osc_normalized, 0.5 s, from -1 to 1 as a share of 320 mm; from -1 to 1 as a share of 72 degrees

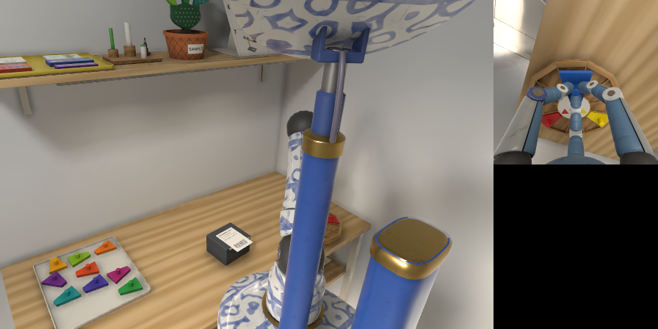R 343 -394 81, -3 4 -100, 100 -3 -3, 8, tips 0 -12 146, 10 6 146, -10 6 146. Base. Camera -323 517 856, 68 -59 -44, -64 -77 5

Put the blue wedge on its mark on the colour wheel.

[-0.009, -0.021, -0.068, -0.004, -0.004, 0.018, 1.00, 0.000, 0.000, 0.000, 0.000, 0.000, 0.000, 0.000, 0.000, 0.000, 0.000, 0.000, 0.000]
